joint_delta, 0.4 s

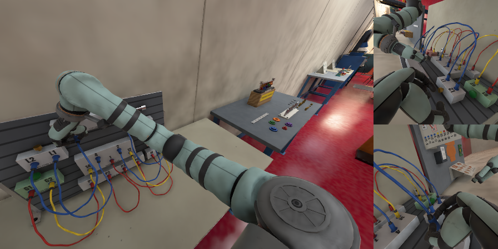R joints 76 12 -22 82 91 -120 -6, 551 32 351, 48 -14 -87, -4 98 -18, 2, tips 14 28 91, 16 47 92, 5 37 53. L joints 61 37 3 99 118 -137 -11, 542 226 394, 57 10 -81, 0 99 13, 12, tips 14 -22 91, 14 -57 92, 6 -36 62. Torso joints 290. Base. Head -38 31. Camera 107 -53 637, 64 -52 -57, -61 -79 5

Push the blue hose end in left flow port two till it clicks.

R567493465384516569454498t503520488i504481485m500500500 L549552481458552477508501t500500500i500500500m500500500 B500500500
